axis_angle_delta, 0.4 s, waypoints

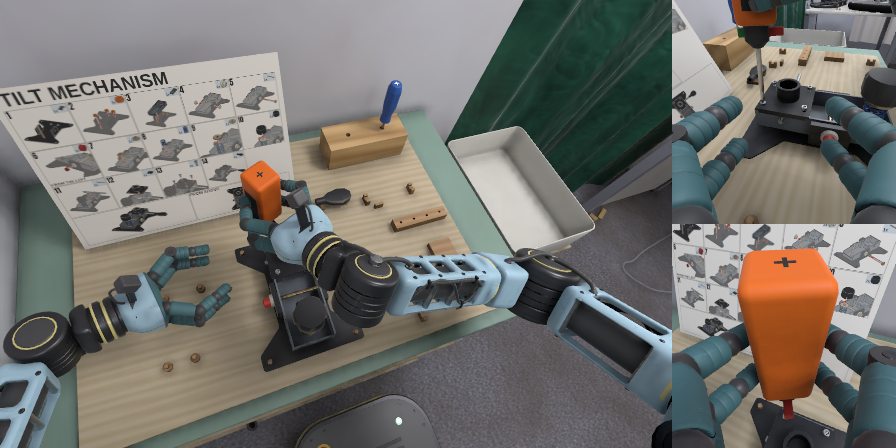R 547 140 216, 88 34 -33, 37 -93 1, 35, tips 18 -25 129, 19 26 131, -19 27 131, -19 -24 130. L 492 247 126, 24 -94 -22, -97 -25 -1, 59, tips 19 38 131, 19 -38 131, -19 -37 132, -19 38 131. Base. Camera 253 182 692, 42 -25 -87, -33 -94 11

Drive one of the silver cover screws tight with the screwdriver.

right position: 0.1 -0.2 -0.5; rotation: 0.13 0.48 -0.87 1.4; gripper: 2.1; thumb: 0.0 2.1 -0.7; index: 0.0 -3.6 -1.7; middle: 0.0 -3.9 -1.8; ring: 0.0 3.4 -1.5
left position: 0.0 0.0 0.0; gripper: 6.0; thumb: 0.0 0.0 0.0; index: 0.0 0.0 0.0; middle: 0.0 0.0 0.0; ring: 0.0 0.0 0.1
base: 0.0 0.0 0.0
